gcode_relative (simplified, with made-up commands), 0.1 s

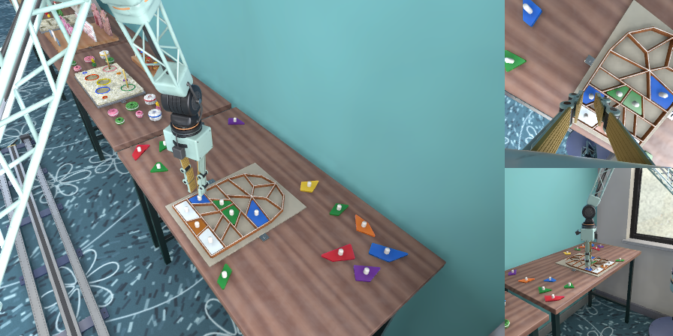R 612 397 67, 1 0 -100, 42 -91 0, 30. Base. Camera 277 -363 863, 45 60 -66, 80 -60 0

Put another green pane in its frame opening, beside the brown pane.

G91 G1 X-2.9 Y15.8 Z2.0 A0.0 B0.0 C0.0 S29.5
